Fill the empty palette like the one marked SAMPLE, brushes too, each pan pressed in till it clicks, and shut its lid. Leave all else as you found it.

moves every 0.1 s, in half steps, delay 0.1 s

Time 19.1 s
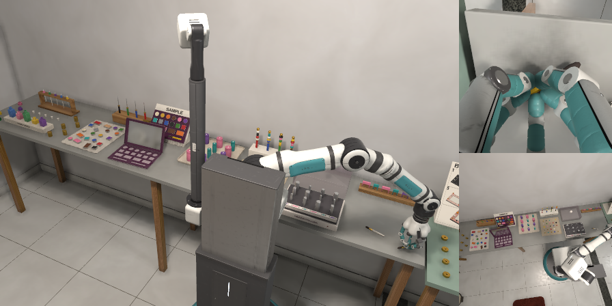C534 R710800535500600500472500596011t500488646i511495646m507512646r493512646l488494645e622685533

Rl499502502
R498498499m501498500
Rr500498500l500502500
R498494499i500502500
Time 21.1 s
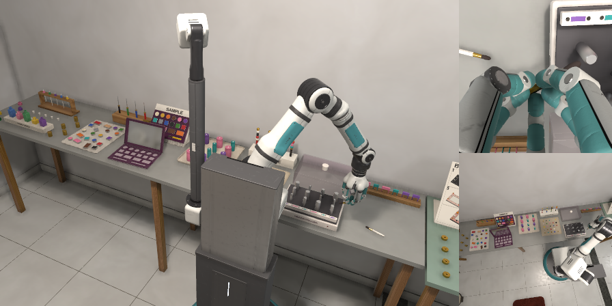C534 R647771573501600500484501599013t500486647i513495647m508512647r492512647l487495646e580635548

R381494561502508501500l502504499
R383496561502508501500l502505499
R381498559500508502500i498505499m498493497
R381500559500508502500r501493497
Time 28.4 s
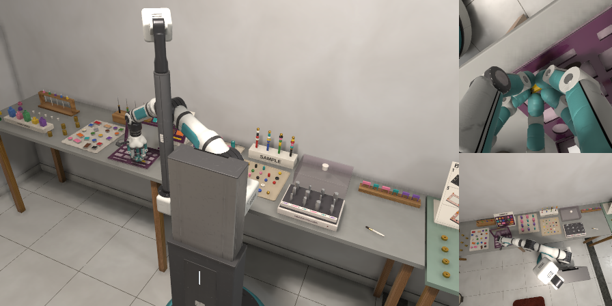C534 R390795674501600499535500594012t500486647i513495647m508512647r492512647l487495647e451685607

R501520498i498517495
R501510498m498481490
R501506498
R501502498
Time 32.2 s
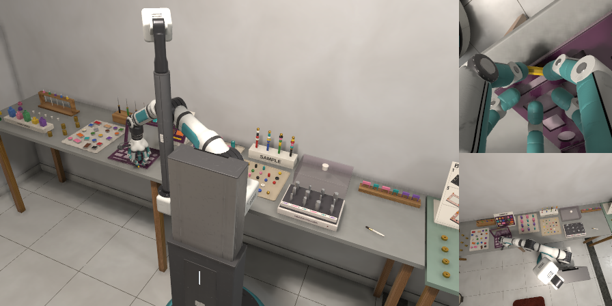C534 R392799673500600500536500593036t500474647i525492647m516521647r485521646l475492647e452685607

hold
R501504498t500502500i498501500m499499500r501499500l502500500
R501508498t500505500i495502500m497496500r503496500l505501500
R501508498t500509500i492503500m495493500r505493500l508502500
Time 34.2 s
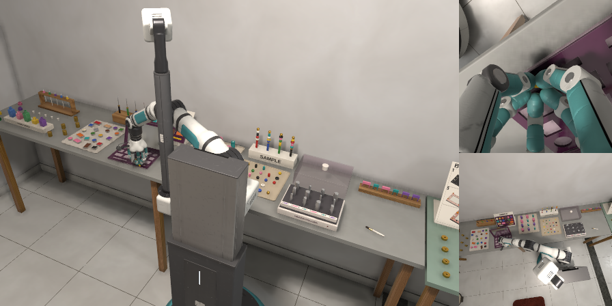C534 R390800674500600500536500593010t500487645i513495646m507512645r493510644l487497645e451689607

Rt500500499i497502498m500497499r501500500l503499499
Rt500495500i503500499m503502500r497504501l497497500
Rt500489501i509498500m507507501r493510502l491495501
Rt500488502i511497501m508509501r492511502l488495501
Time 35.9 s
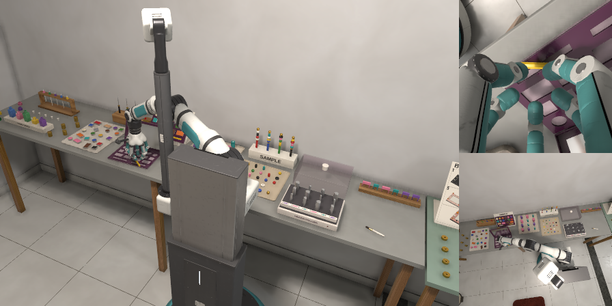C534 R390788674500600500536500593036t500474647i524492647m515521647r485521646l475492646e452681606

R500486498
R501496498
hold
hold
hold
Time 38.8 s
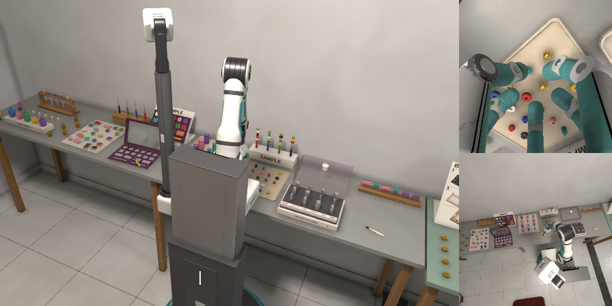C534 R526777634499600500550501586036t500474647i524492647m515521647r485521646l475492646e515629580

R624490452500506498500
R623490450500506498500
R623488450500506498500
R623488448500506498500
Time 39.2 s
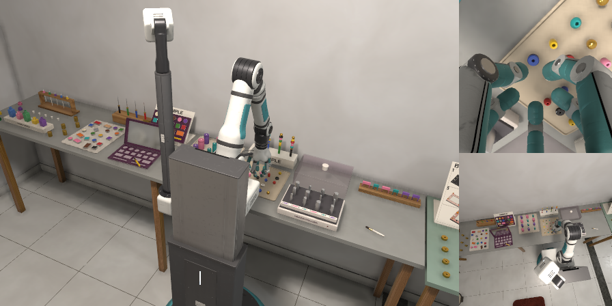C534 R553775624499600500554500584036t500474647i524492647m515521647r485521646l475492646e524628574

R623490448500506498500
R623490448499506496500
R622490444
R622492444500504498500
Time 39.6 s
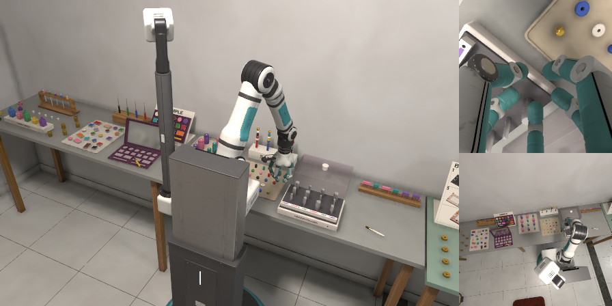C534 R582773611500600500558500582036t500474647i524492647m515521647r485521646l475492646e536629569

R622492444500506498500
R622494442498506499500
R621494440498506499500
R621494440500506498500
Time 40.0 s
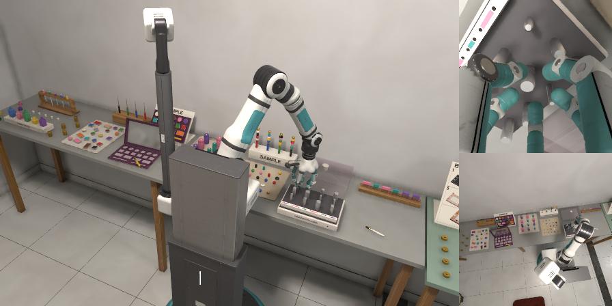C534 R604772600499600500561500579036t500474647i524492647m515521647r485521646l475492646e545632566

R621492440500504498500
R619494439500504498500
R616494437500504498500
R614498436500506498500
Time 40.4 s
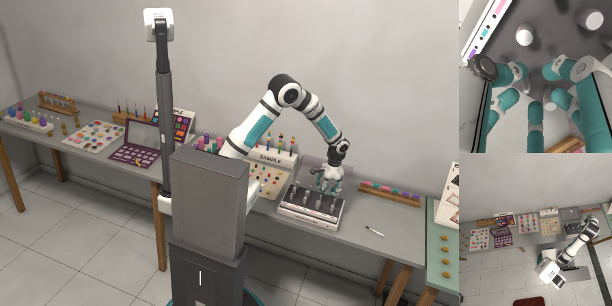C534 R633771585500600501564500577036t500474647i524492647m515521647r485521646l475492646e561640561

R612510436
R608524437500504498500
R606538438500504498500
R604544437500504498500
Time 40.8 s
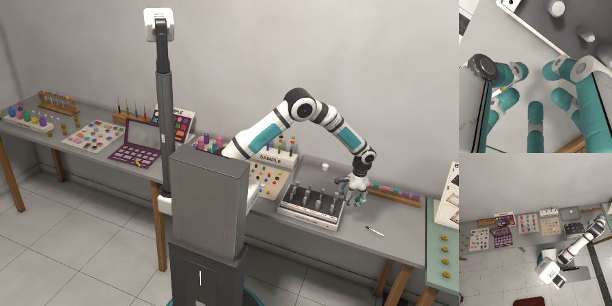C534 R657776571500600500566500575036t500474647i524492647m515521647r485521646l475492646e576653556

R602546437
R596544440500502498500
R580540449500502498500
R562536459500502498500
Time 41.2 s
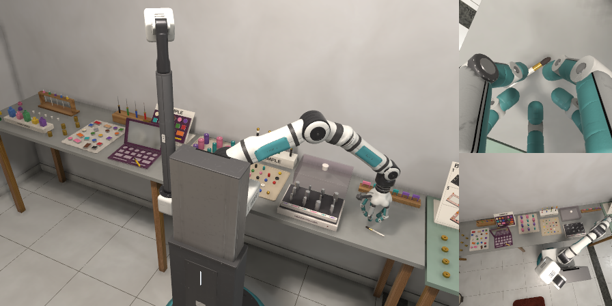C534 R676785559499600500568500574036t500474647i524492647m515521647r485521646l475492646e587669552

R541528473500502498500
R523520486
R509508494
hold
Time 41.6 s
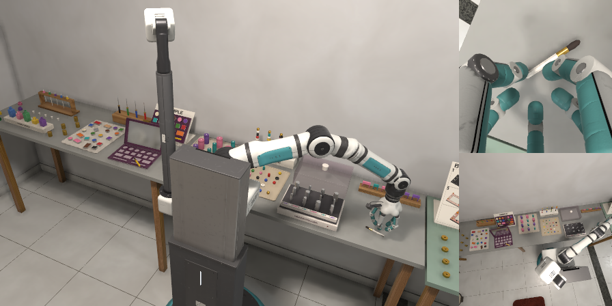C534 R685791554499600500568500573036t500474647i524492647m515521647r485521646l475492646e593682549

hold
R498498500
hold
R496504501
R493514506
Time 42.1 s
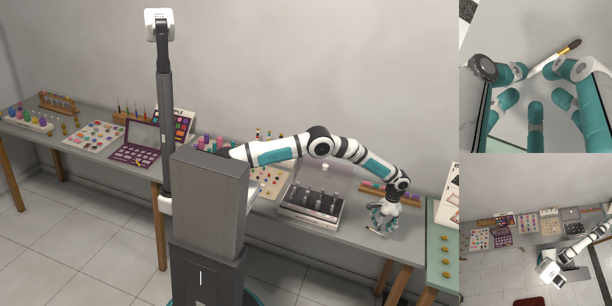C534 R685791554500600500568500573036t500474647i524492647m515521647r485521646l475492646e593683549

R490528511500498500500
R489540515
R491540513500498500500
R493530506
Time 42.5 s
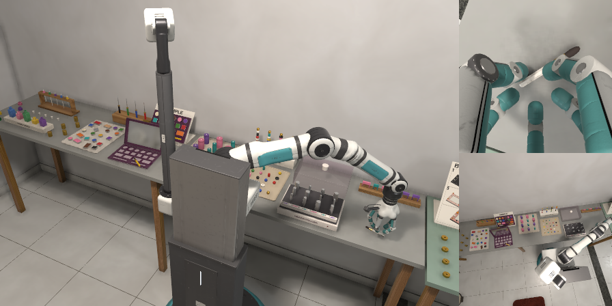C534 R683797556500600500568500574036t500474647i524492647m515521647r485521646l475492646e594686550

R496514501
hold
hold
hold
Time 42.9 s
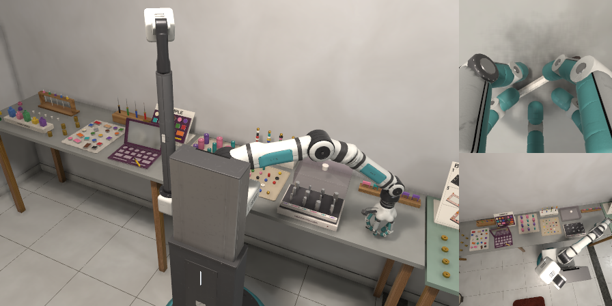C534 R683801557500600500567500574036t500474647i524492647m515521647r485521646l475492646e595688550

hold
hold
R496496499
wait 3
R498506499t500504500i497501500m498497500r502497500l502501500
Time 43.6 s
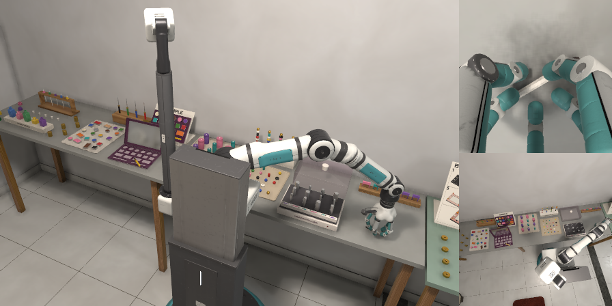C534 R683801557500600500567500574036t500474647i524492647m515521647r485521646l475492646e594688550

R498512499t500507500i493502500m496494500r504495500l506502500
R498510499t500510500i490503500m494492500r506492500l509503500
R498504500t500505500i495502500r506492500l511504500
R498500500t500505500i494502500m497495500r503496500l505502500
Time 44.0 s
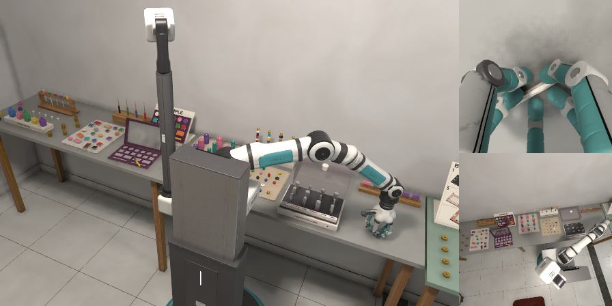C534 R683804557500600500567500574020t500483647i517494647m511515647r489515647l482494647e595689550

Rt500504500m500499500r500499500l505502500
Rt500503498i495502497m497496497r502496497l503502497
R498500499t500503498i494503496m496494496r504494496l505502496
Rt500504498i493504496m495492496r505492496l506503496
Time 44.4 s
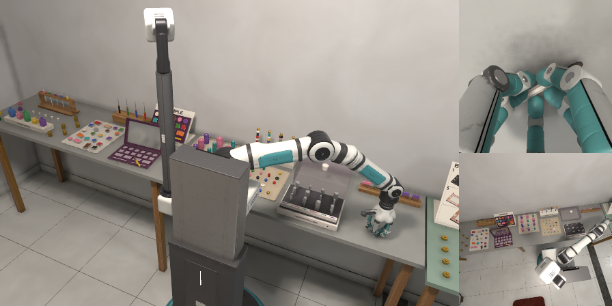C534 R683804557500600500567500574015t500486645i513494646m509513646r490514646l486494645e595689550

hold
R498494499
R498488499t500501500i497503499m498496499r502496499l502502500
R498480499m498496498
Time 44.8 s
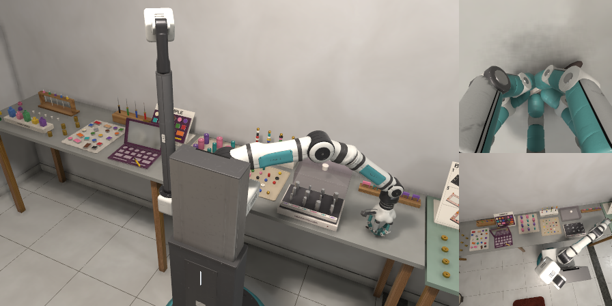C534 R683803557500600500567500574011t500488645i512494645m508512646r492512646l488494645e595689550

R498478499
R496486499t500499501i501502501m500499500r500499500l499502501
Ri502502501l499502501
R498496500l499503501
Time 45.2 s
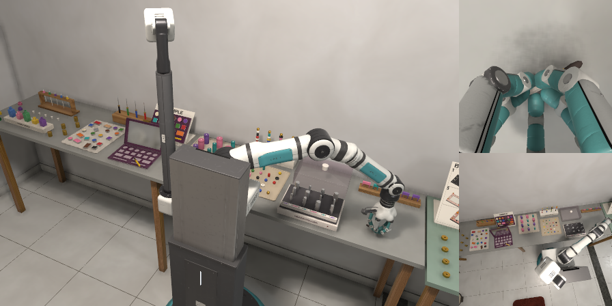C534 R682800557500600500567500574012t500487647i513495647m508512647r492512647l487494647e594687550

Rm500498500
Ri500502500
R498492499r500498500
R498480499500502498500l501503500
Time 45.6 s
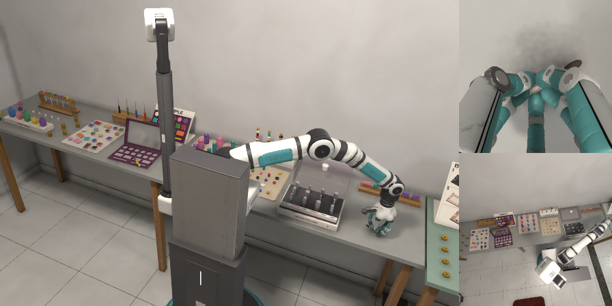C534 R682800557500600500567500574013t500487647i513495647m508512647r492512647l487495647e594687550

R494464501500506498500m500497499r500497499
R482446511500518500500i500503499l501503499
R465436523500532500500
R437440543500548500500
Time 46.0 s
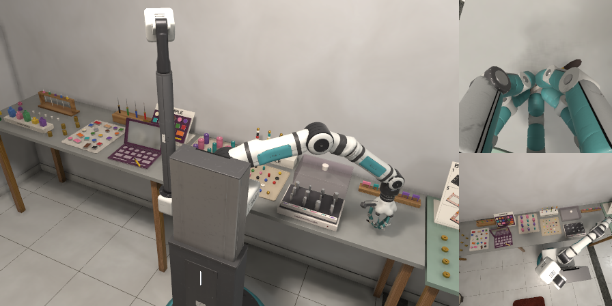C534 R680791559500600500574500567013t500487647i513495647m508512647r492512647l487495648e592680551

R417448556500560500500i499503499m499496498r500496498
R416456559500564502500
R423462553500566502500l501503498
R427466547500566502500r500495498
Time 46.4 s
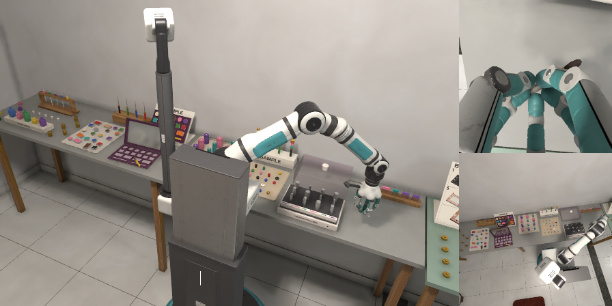C534 R664781571500600500596500529013t500487647i514495647m508512647r492512647l487495647e582662556

R429466547502566500500i499504499l502503498
R431468546502566500500m499495498
R431472546500566502500i498504499r500495498
R431480546500566502500m499495497l502504499
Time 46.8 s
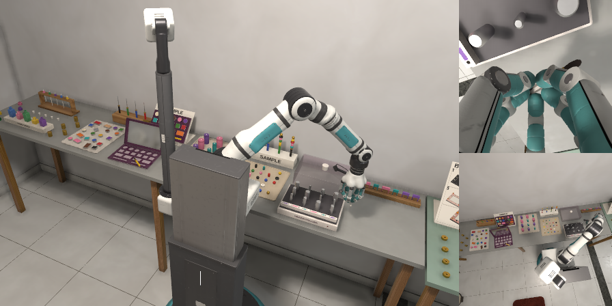C534 R649774581501600500598499480013t500487647i514495647m508512647r492512647l487495647e572650560

R433486546500566500500r500494498
R433488546500566500500
R431492546502566501500i498505498m499494497r501494497
R431494546502566501500l503505498
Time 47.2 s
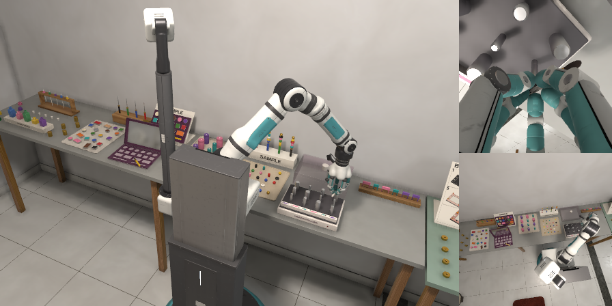C534 R635772592500600499577499436012t500487647i513495647m508512647r492512647l486495647e563643564

R431494546500566500500
R430496549500566500500r501494497
R426496550500566500500i498505498m499493497l503506498
R422494551500566502500
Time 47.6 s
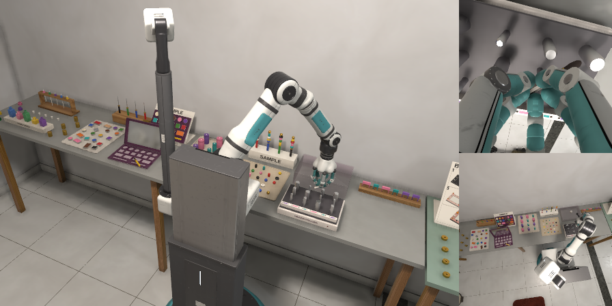C534 R618771604501600499531499405012t500487647i513495647m508512647r492512647l487495647e554638569

R419494556502566501500r501493497
R412496560502566500500i498506498
R411496562500562500500m499492497
R416496559500552500500r502493497l502507498
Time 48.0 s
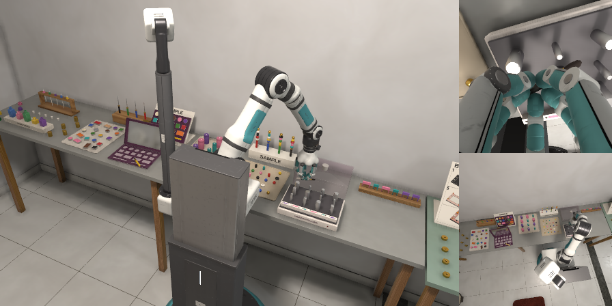C534 R602771615501600500489500401012t500487647i513495647m508512647r492512647l487495647e547635572

R428494549502538501500l502507497
R445496535502524501500i498506497m499492496
R465496523500512502500r502492496l502507497
R484498510m499491496
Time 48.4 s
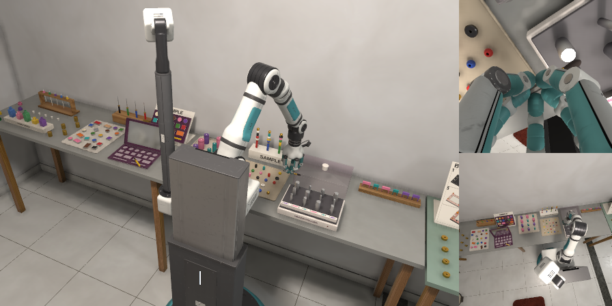C534 R587770626500600500464500407012t500487647i513495646m508512647r492512647l487495646e539633575

Ri498507498
Rl502507498
Rm499491495l502508498
Rr502491495
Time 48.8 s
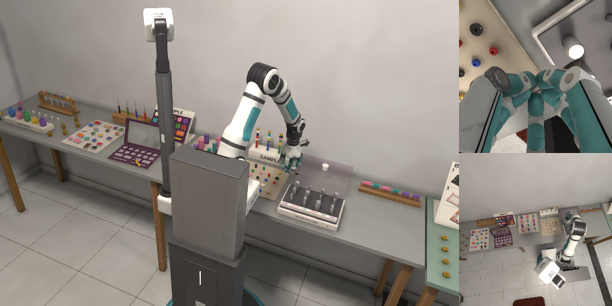C534 R587770626500600500464500407013t500487647i513495646m508512647r492512647l488495646e539633576

Rm499490495
Ri498507499
R501500498r502490495l501508499
hold
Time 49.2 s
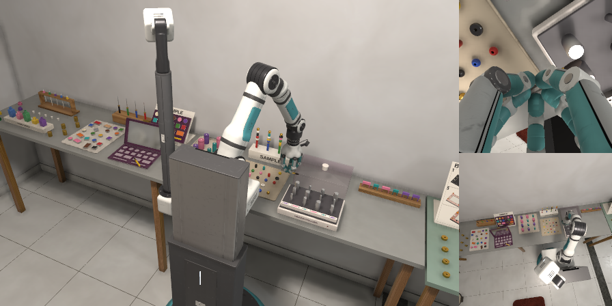C534 R587770626500600500464500407013t500487647i513495647m508512647r492512647l488495646e539633576

Ri498508498m498489495
hold
Ri499508498r502489495
Rl500509498 B500501500
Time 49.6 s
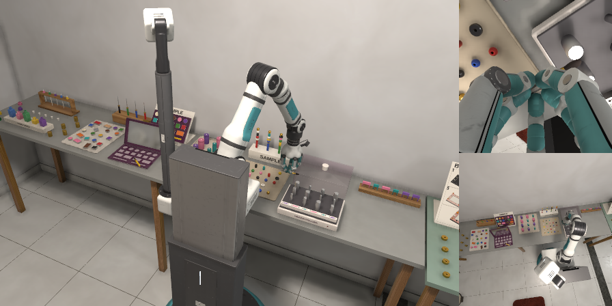C534 R587770626500600500464500407013t500486647i512495647m508512647r492512647l488495647e539633576

B499505500
Rr502489494 B499509500
Ri499509498m498488495 B498514500
Ri499509497m498488494r502488494 B498518500
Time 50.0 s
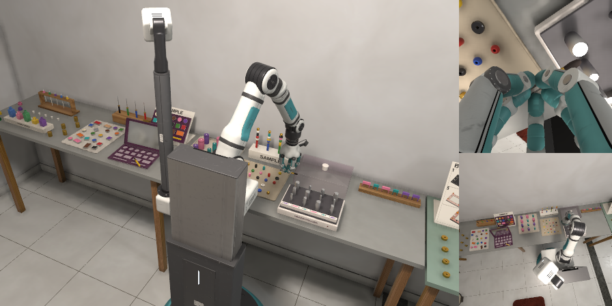C534 R585770627500600500464500407013t500486647i512495647m508512647r492512647l488495647e537633576

Rl499509498 B497522500
B496526500
B496530501
Ri499510498 B496533501
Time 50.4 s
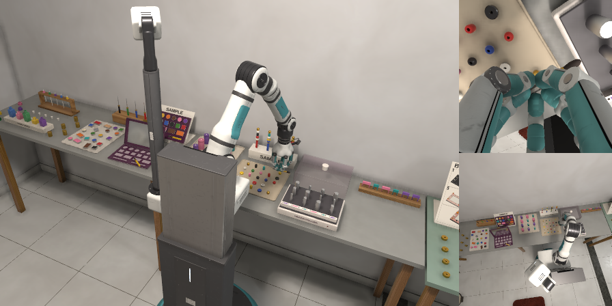C534 R575770630500600500464500407012t500486647i512495646m508512647r492512647l488495646e528633579

Rr503487494l499510499 B495537500
Ri500510498r503487493 B494541500
Rm498487494 B494544500
Ri500511497m498487493 B494547500
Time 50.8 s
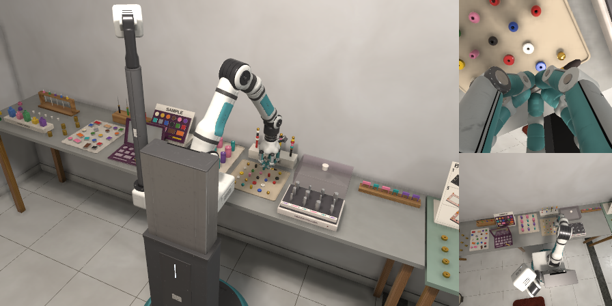C534 R559770635500600500464500407012t500486647i512495647m508512647r492512647l488495646e513633583

B493551500
B492554501
Ri500511498r503486492l499511498 B492556501
B492558501
